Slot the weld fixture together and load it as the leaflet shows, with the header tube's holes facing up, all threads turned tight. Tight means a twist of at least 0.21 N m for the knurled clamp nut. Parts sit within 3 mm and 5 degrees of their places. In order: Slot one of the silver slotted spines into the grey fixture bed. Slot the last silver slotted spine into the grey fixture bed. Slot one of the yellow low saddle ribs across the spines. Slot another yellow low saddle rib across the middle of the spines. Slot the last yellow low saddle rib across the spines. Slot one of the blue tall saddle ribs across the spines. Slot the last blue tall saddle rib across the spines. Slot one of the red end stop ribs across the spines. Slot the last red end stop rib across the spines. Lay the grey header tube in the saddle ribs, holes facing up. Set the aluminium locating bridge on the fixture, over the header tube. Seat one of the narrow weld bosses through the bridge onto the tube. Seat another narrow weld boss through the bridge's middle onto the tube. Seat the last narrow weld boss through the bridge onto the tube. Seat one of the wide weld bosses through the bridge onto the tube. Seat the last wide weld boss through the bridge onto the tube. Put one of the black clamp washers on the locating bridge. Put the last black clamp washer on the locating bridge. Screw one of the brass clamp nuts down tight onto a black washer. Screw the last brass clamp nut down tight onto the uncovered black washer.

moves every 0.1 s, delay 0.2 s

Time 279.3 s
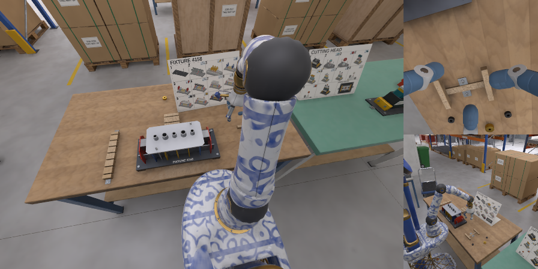C556 R542638376499600500554500584048t500461642i525515633m476514633e530534305

R549515521500486499500t500508497
R549516521501487499500t500500503i494497497m506496497
R548517521501489499500t500494503i499500500m500499500
R547518521501492500500t500499499m499500500
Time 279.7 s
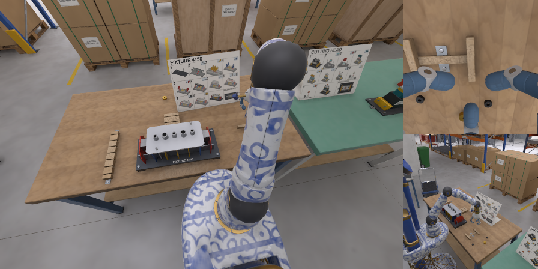C556 R563644385500600499535501594036t500473633i522513633m478513633e537540318

R546520521501495500500t500506496i500500501m499500500
R545523520501497499500t500506497i501501500m499501500
R542526519t500503499
R534529515
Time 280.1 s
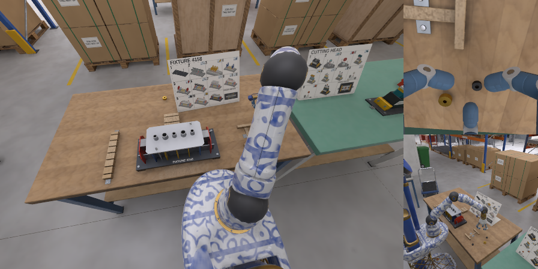C556 R582652394500600499525501597034t500474633i521512633m479512632e548551329

R525530511
R513526506
R504521503
R500512501
